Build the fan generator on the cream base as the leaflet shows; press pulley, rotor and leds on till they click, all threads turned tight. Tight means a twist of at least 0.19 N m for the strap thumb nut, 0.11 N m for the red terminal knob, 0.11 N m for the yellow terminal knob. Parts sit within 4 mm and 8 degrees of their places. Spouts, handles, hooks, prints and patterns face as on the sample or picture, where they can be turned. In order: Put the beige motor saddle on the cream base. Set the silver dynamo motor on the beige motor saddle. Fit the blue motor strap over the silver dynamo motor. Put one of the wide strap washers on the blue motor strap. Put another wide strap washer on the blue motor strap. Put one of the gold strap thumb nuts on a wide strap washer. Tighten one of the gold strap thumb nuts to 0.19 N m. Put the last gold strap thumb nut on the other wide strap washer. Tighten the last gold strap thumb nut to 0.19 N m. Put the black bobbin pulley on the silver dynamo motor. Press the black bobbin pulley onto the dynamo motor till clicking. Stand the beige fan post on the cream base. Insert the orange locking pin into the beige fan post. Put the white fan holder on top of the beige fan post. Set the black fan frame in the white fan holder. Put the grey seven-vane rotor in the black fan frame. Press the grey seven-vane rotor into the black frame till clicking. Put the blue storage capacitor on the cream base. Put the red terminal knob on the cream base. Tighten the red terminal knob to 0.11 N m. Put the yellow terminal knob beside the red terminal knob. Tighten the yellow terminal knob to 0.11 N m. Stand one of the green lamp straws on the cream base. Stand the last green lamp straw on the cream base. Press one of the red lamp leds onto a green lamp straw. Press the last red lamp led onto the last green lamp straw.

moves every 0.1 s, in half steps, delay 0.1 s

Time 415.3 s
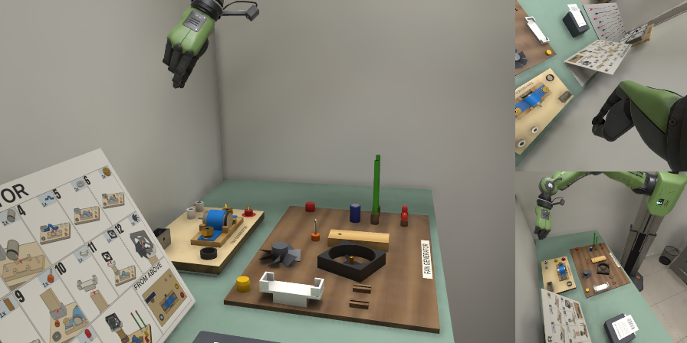C515 R458520493460585534468522408006t516530624i516559625m507545562r490543556e551451502

hold
hold
R502498498
R504498501498500500500
hold
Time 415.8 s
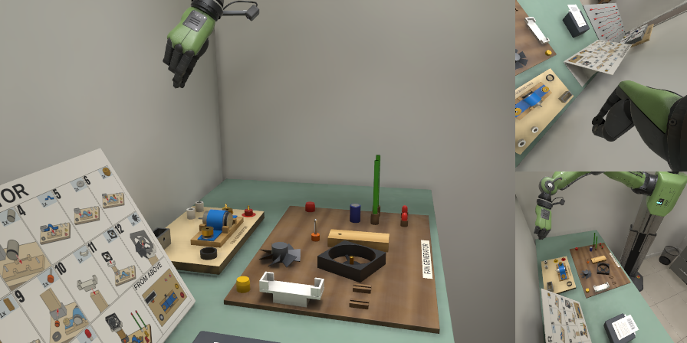C515 R458520493460585533469521408006t516530624i516559625m507545562r490543556e551450502

Rt501517495i503484494r500501500
hold
hold
hold
hold
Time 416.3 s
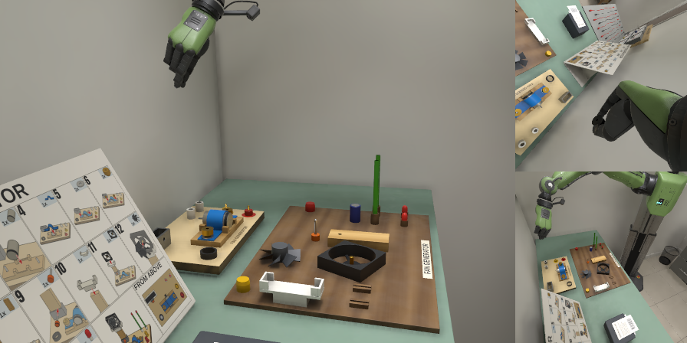C515 R458520493460585533468521407006t515531624i516559625m507545562r490543556e551450502

R500504500
R500512500e500512500
R500522498e500522502
R500530500e502532502
R498536500e500536500
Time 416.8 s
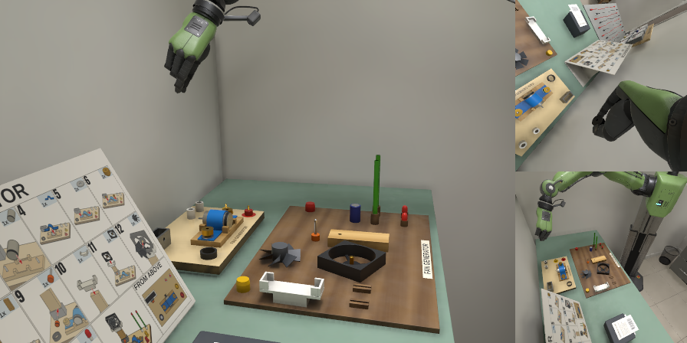C515 R459524493460585533468521407006t515531624i516559625m507545562r490543556e551454502

R500544500e500542500
R500550500e500546500
R500554500e500548500
R498552500e500548500
R498550500e500546500
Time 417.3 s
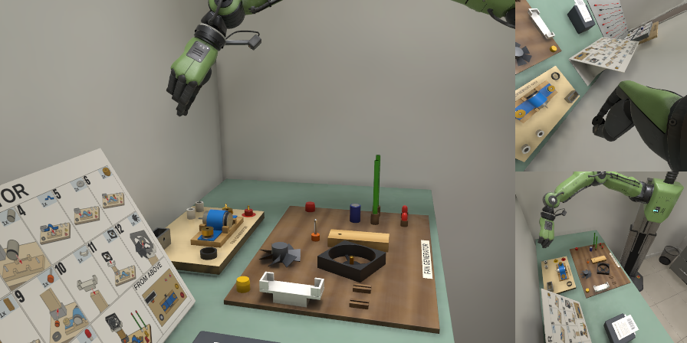C515 R459538493460585534468521408006t515531624i516559625m507545562r490543556e551466502

R500546498e500546500
R500548498e500546500
R500548500e500546500
R500548500t503517495e500546500
R498546500e500546500
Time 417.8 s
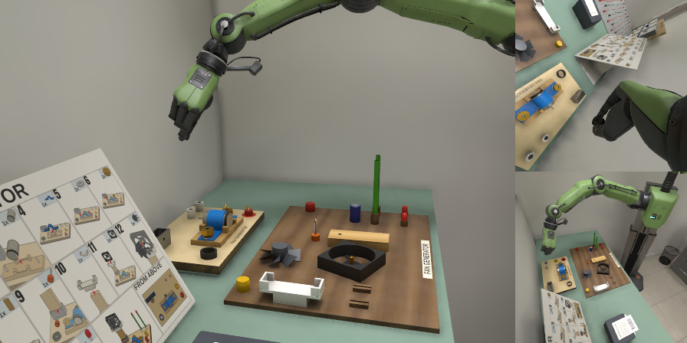C515 R459550493460585534468521408006t515531624i516559625m507545562r490543556e551479502

R498548500e500546500
R500548500e500546500
R500548500e500546502
R500546500e500546500
R498546500e500546500
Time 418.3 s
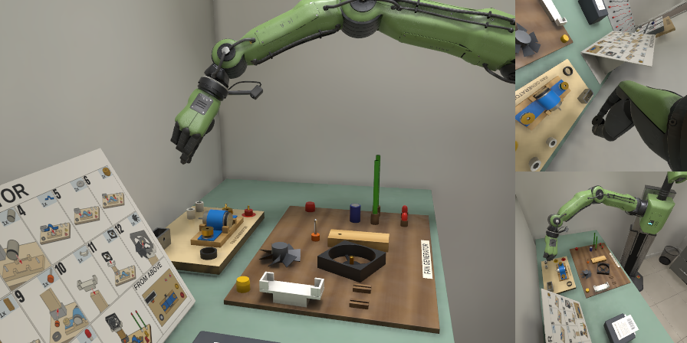C515 R459562493460585534468521408006t516530624i516559625m507545562r490543556e551491502

R498546500e500546500
R498546498e500546500
R500548498e500546500
R500550500e500546502
R500550500e500546502
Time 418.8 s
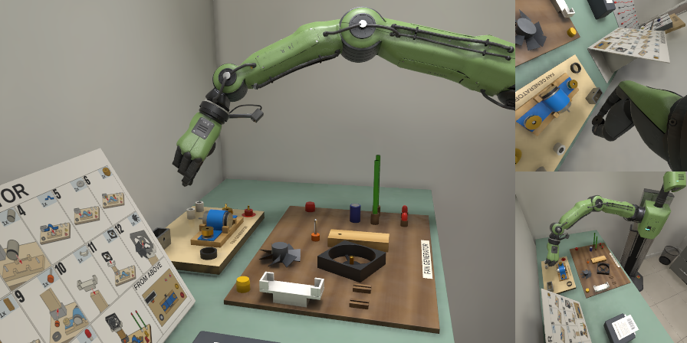C515 R459575493460585534468521408006t516530624i516559625m507545562r490543556e551504502

R500546500e500546500
R498546500e500546500
R498546500e500546500
R500548500e500546500
R500544500e500546502
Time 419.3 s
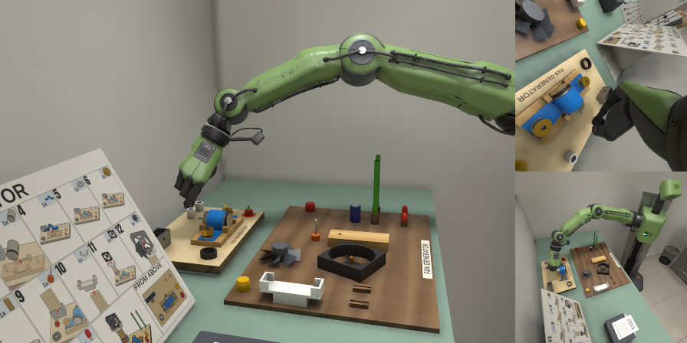C515 R459587493460585534468521408006t516530624i516559625m507545562r490543556e551516502

R500538500e502544502
R498528500e502536500
R500520500e500524500
R500510498e500510500
hold
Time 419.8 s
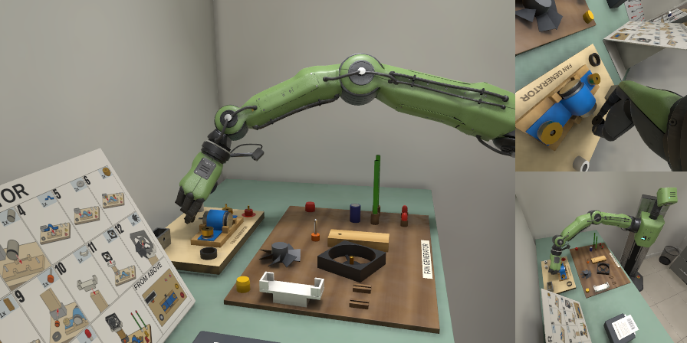C515 R458594493460585533468521408006t516530624i516559625m507545562r490543556e551524502

hold
hold
R506500499501498496500
R510500497501494494500
R511500495503492494500
R509500495503494494500
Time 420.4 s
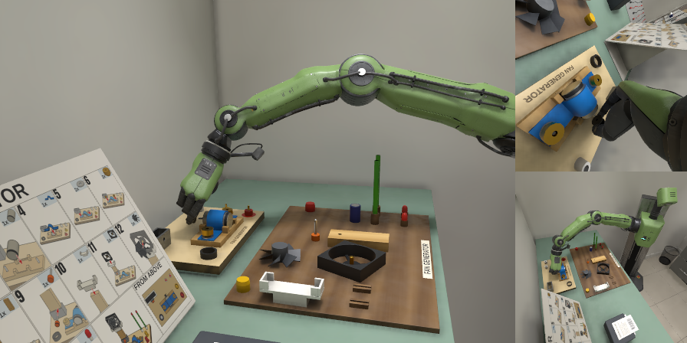C515 R460594493461586533471522407006t516530624i516559625m507545562r490543556e551524502

R506500497
R502500498500500498500
R502498500
hold
R502500500500500500500
